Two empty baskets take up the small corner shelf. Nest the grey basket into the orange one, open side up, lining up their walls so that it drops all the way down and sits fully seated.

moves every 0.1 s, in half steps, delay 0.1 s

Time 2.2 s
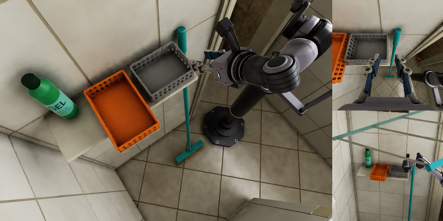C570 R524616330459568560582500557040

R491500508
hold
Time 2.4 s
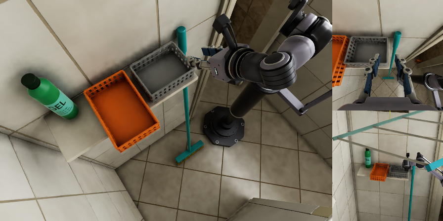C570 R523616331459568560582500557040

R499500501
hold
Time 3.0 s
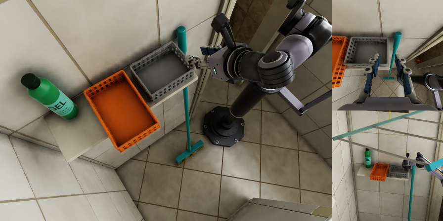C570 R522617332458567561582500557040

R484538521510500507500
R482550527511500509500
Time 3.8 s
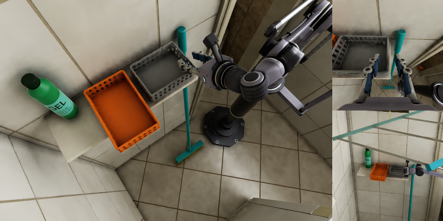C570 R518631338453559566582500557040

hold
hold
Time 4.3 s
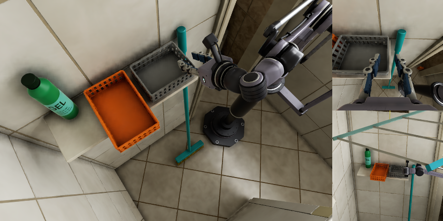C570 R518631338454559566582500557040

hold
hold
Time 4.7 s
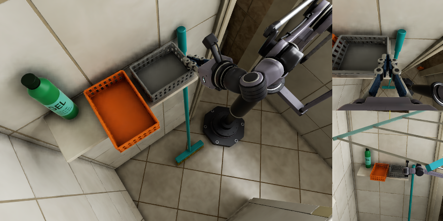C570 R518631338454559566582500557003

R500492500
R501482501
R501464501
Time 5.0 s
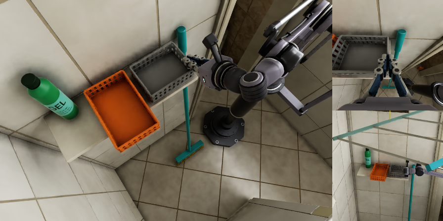C570 R518630337454559566582500557003

R500442500501494501500
R497436497501486501500
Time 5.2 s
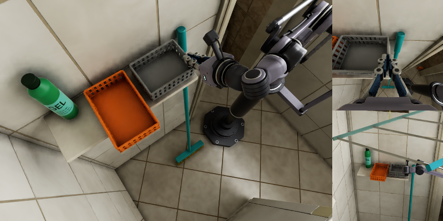C570 R518625338454559566582500558003

R496444496501480501500
R490460493501472501500
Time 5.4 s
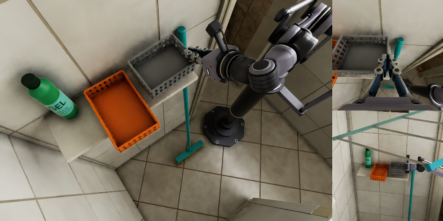C570 R518619337450559563578499563003

R483478491501466501500
R476490487501464501500
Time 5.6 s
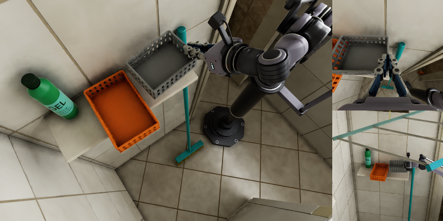C570 R517615336443559557570499571003

R472494483503462503500
R465496479503462503500
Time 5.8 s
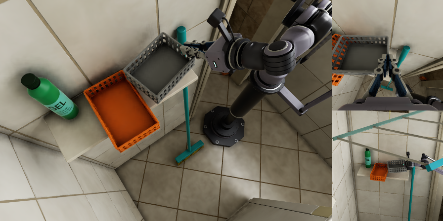C570 R514614335435558549560499580003

R456496476504462501500
R451496476504462501500
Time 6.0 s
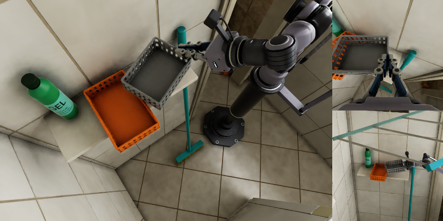C570 R510614332428557540547498588003

R446496474503462503500
R444494474503462503500
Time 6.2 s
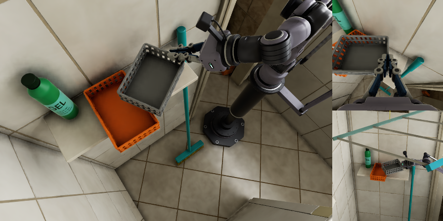C570 R504613330423556530534496594003

R442494476503462503500
R441496477501462504500
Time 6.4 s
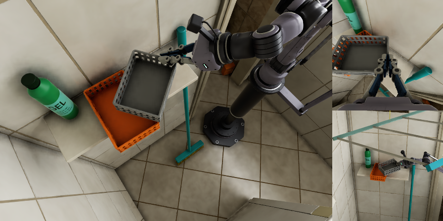C570 R498612327419555520521495598003

R441496477501462504500
R439496479503462503500
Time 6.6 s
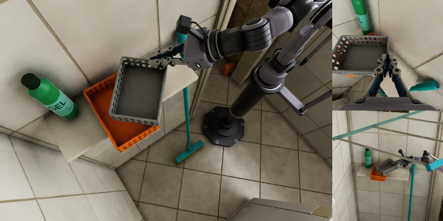C570 R492612324416554508507495600003

R436496481504462504500
R439496484501462504500
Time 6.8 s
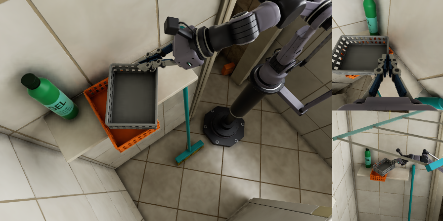C570 R485612322416553497492493599003

R443496486501462504500
R449498489501462504500
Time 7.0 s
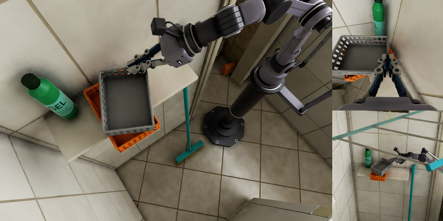C570 R478611320416552485478492597003

R456500493499462504500
R462500496500464503500
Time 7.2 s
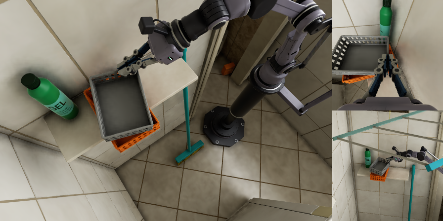C570 R473611319418551474465491593003

R470500496500468503500
R479502496499476501500
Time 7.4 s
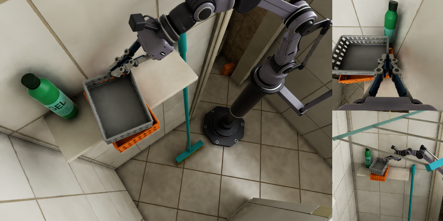C570 R469611319422551464453491588003

R487500496499484501500
R494500497
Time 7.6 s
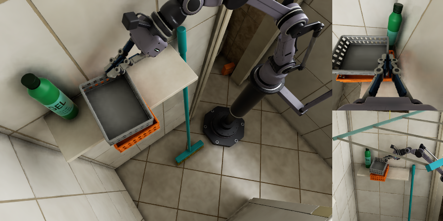C570 R467611319424550458447491584003

R497500500500496500500
hold
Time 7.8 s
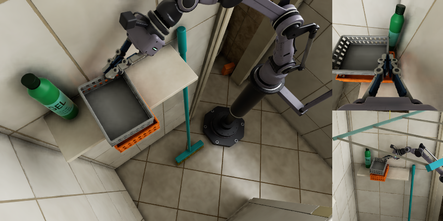C570 R467611319425550456445490583003

R500500500
hold
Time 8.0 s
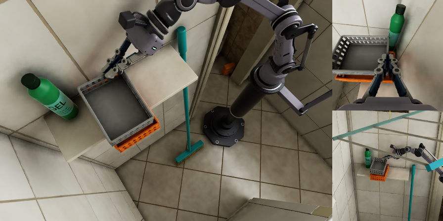C570 R466611319426550456444490583003

hold
R500502500
R500506503
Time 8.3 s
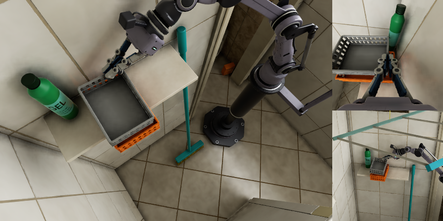C570 R466612319426550456444490583003

R500510506
R501510504
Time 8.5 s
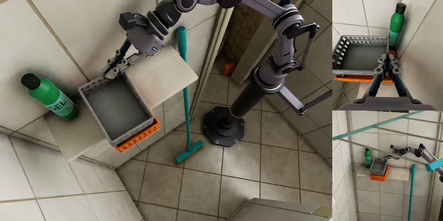C570 R466613319426550456444490583003

R503510503
R504510501
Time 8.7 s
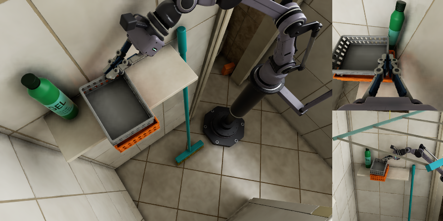C570 R467614319426550456444490583003

R506510503
R507508504
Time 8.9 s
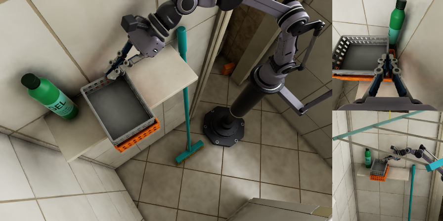C570 R467615320425550456444490583003

R506508506499500499500
R507508504
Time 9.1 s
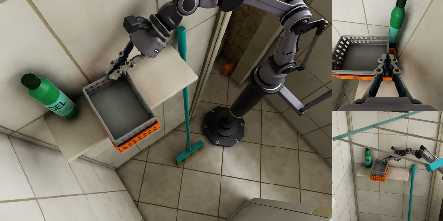C570 R468616320426550456444491583003

R503508503500500497500
R500510500500500494500
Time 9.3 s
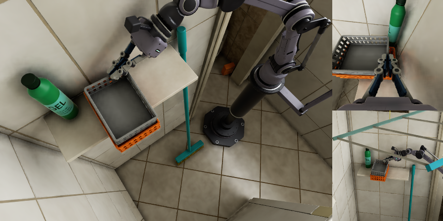C570 R468617321426551456444491583003

R497510500500502494500
R497510500500502494500
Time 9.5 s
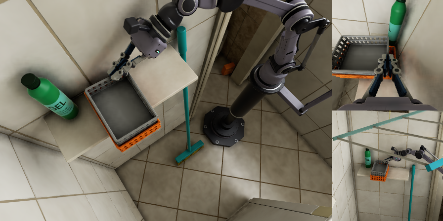C570 R468618321427552456445492583003

R497512500500500494500
R497512500499500496500
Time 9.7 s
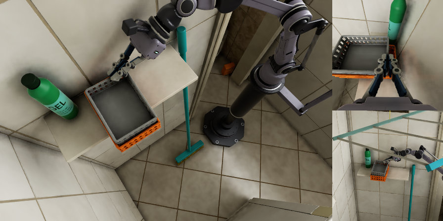C570 R468619321428554456445493583003

R494510500499500496500
R496510499499500496500
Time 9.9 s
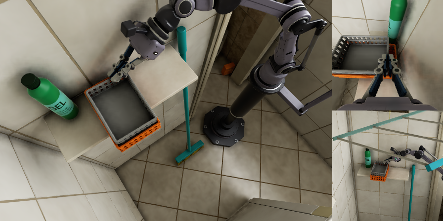C570 R467621321429555456444494583003

R497510500499500496500
R497510500499500496500
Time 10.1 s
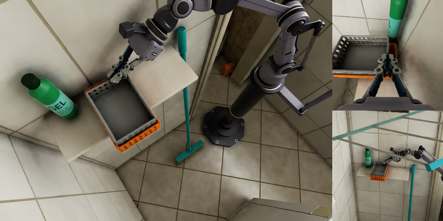C570 R467622321430556456444495583003

R497510500499500496500
R497510500499502496500
